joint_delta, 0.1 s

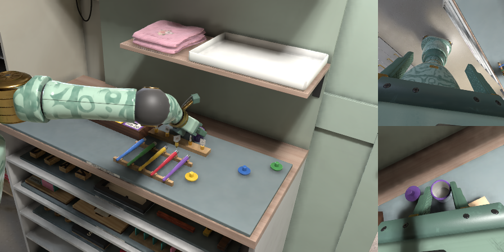R joints 95 102 -117 95 41 -47 -80, 367 -731 911, 44 -60 -67, -80 -60 0, 39. L joints 132 13 -87 100 164 -116 128, 349 -2 1213, 0 0 -100, 0 -100 0, 110. Torso joints 326. Base. Camera -735 -529 1609, 84 -13 -52, -12 -99 5

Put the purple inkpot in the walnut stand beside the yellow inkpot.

R500508521512522482481490 L500501500501500500500500 B500500500
